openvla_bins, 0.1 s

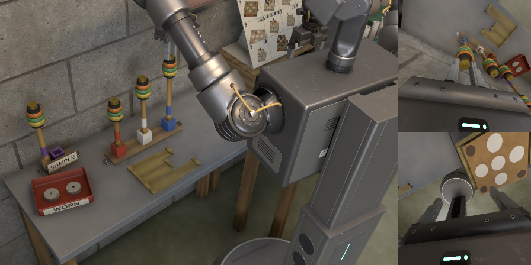R 350 -248 1493, -6 74 67, 87 -29 39, 110. L -95 -257 1447, -6 74 67, -52 55 -65, 24. Base. Camera 1850, 6 -73 -68

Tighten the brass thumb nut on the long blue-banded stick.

128 128 128 128 128 128 255 128 128 128 128 128 128 91 128 128 128
